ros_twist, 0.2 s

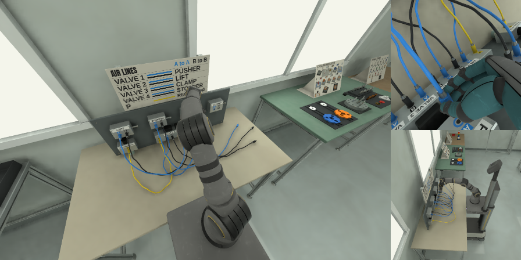R 573 -72 227, 35 -44 -83, 0 88 -47, 8, tips 12 27 104, 21 47 105, 6 47 106. Base. Camera 14 127 759, 64 -28 -72, -40 -92 0

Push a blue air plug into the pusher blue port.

twist: {linear: {x: 0.038, y: 0.002, z: -0.019}, angular: {x: 0.03, y: -0.16, z: -0.01}}
gripper: {position: 0.000}
thumb: {thumb_x: 0.000, thumb_y: 0.000, thumb_z: 0.000}
index: {index_x: 0.000, index_y: 0.000, index_z: 0.000}
middle: {middle_x: 0.000, middle_y: 0.000, middle_z: 0.000}
cmd_vel: {linear: {x: 0.000, y: 0.000}, angular: {z: 0.00}}
